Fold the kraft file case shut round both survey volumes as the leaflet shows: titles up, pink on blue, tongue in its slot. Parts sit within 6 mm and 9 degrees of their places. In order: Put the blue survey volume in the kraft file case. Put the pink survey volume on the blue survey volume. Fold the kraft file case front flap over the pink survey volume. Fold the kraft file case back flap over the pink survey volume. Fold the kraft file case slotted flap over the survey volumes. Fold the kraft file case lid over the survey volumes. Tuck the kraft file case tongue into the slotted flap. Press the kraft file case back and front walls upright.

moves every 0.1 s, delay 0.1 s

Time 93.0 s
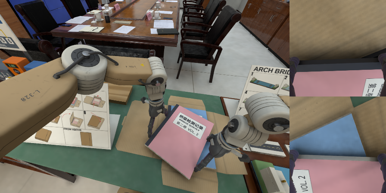C546 R566635297488599508441500420126t500426646i500575646e618542273 L521634329514598489559501580126t500576645i500427647e468543310 E513546

R510495522503488502500i500496502 L514497483499488497500t500498501
R509494521503489502500t500499500 L514497483499489497500
R509495521502489502500 L515497483498489497500i500499499
R508495520502489501500i500495502 L515497483498489497500t500497501
R506495520502490501500t500498499i500494502 L515497485499490497500i500498499
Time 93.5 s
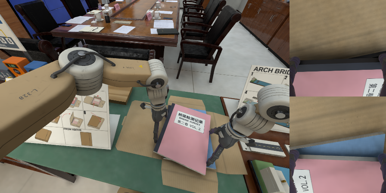C546 R576635304486599506461500408126t500427647i500576646e622541269 L524634325516598492539502592126t500577645i500428647e466545311 E513546

R505495519502491502500 L515497486500491497500
R503495518502492502500t500497499i500493502 L515497486499493497500t500496502i500497499
R502495516502493501500 L515497486499494498500t500495502
R499495514502494501500t500497499i500493503 L514496487499495498500
R496495511502497502500i500492503 L513496489500497497500t500494502i500496498
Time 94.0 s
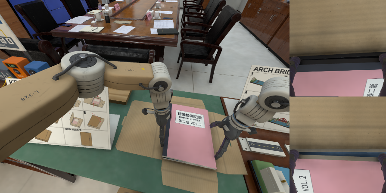C546 R582634311486599503478500402126t500427647i500576645e621539270 L528634322517598495521502598126t500577645i500428647e467547311 E513546

Rt500496498 Lt500494502
Ri500491503 Lt500494503i500496499
Lt500493503i500495499
Rt500496499i500490504
R490497504t500495499 L509497493t500493502
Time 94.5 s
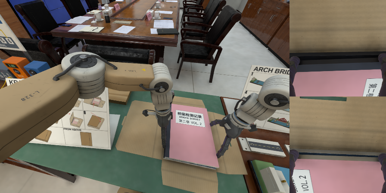C546 R583634312486599503482500402126t500427646i500576646e620539271 L529634321517598496518501598126t500576646i500427647e467547311 E513546

R490498504502503501500t500495498 L509499493499504497500i500495498
R489499503503504501500i500489504 L509500493500505497500t500493502
R489499503 L508501493
Ri500489504 L509500493
R490498504502503502500t500495498 L509500493499504497500
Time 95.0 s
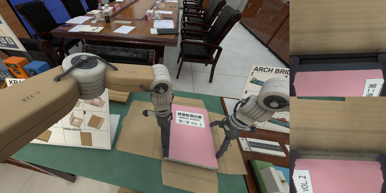C546 R583635312486599504481501402126t500426646i500576646e621540271 L529635322518598496519500598126t500575646i500427647e467548311 E513546

Ri500488504 Li500495497
Lt500492503
L508497492
hold
Ri500488504
R490496505t500511500i500484501 Lt500485501i500511500
R491497504t500512500i500486500 L507497493t500486500i500512500
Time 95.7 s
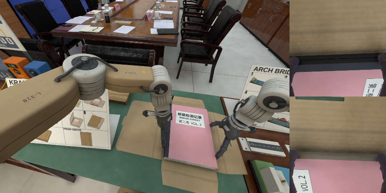C546 R583636312486599503480501402126t500425646i500575646e621540271 L529636322518598497519500598126t500575646i500426646e467548311 E513546

R493497503t500512500 L505497494i500513501
R496496501t500511501i500484502 L501497496t500487501i500515501
R500495499t500511501i500483502 L498496497t500488501i500516501
R503494499i500484502 L494495498500502498500t500489501i500515501
R504490497501501500500t500506500i500486501 L492491499t500492501i500513501
